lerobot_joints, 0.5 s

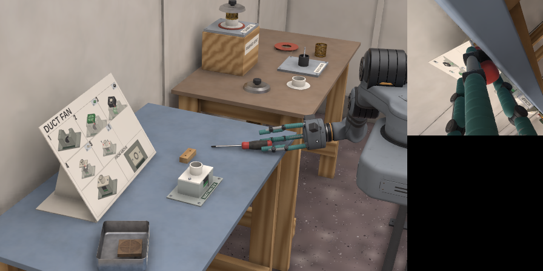R joints 49 25 123 21 45 105 -88, 538 -372 851, 90 40 -16, -14 -7 -99, 48. Torso joints 873. Base. Camera 2 1384 1792, 35 -82 -45, -91 -40 2
{"j1.pos": 49.2, "j2.pos": 24.5, "j3.pos": 122.8, "j4.pos": 21.3, "j5.pos": 45.1, "j6.pos": 105.5, "j7.pos": -88.0, "grip.pos": 38, "t1.pos": 873.4, "forward.pos": 0.0, "left.pos": 0.0, "turn_left.pos": 0.0}

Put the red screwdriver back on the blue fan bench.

{"j1.pos": 28.1, "j2.pos": 53.4, "j3.pos": 108.8, "j4.pos": 35.0, "j5.pos": 35.6, "j6.pos": 109.6, "j7.pos": -91.0, "grip.pos": 70, "t1.pos": 875.0, "forward.pos": 0.0, "left.pos": 0.0, "turn_left.pos": 0.0}
